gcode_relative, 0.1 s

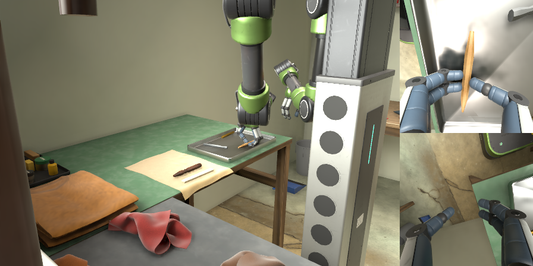R 344 -506 106, 0 -1 -100, 22 98 -1, 44, tips 0 -31 145, 12 30 147, -12 30 147. L 399 -238 10, 0 -1 -100, 100 -3 0, 9, tips 0 13 129, 12 -13 131, -12 -13 131. Base. Camera -468 974 534, 66 -69 -30, -72 -69 -1

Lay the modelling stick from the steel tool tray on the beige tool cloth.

T1 G91 G1 X0.0 Y0.0 Z0.0 A0.0 B0.0 C0.0 S43.4
T2 G91 G1 X0.1 Y-0.2 Z3.5 A0.0 B0.0 C0.0 S0.0
